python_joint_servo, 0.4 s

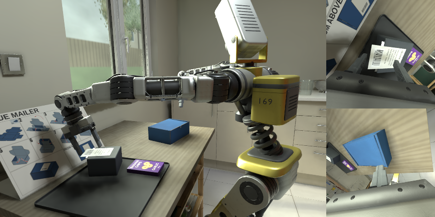R joints 103 25 -114 58 -40 85 16, 522 -120 170, -28 41 -87, 10 -88 -46, 0. L joints 95 61 -112 45 -65 97 122, 432 521 98, -22 -26 -94, -61 -72 34, 76. Torso joints 381. Base. Camera -329 790 403, 73 -65 -20, -67 -74 -3
right.servo_j([1.796, 0.430, -1.990, 1.015, -0.697, 1.478, 0.274])
right.gripper.move(0.000)
left.servo_j([1.659, 1.057, -1.953, 0.788, -1.137, 1.684, 2.131])
left.gripper.move(0.076)
torso.move(0.381)
base.move(0.000, 0.000, 0.000)

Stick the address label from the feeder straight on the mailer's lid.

right.servo_j([1.798, 0.431, -1.990, 1.016, -0.697, 1.479, 0.275])
left.servo_j([1.718, 1.115, -2.017, 0.925, -1.121, 1.645, 2.195])
torso.move(0.380)
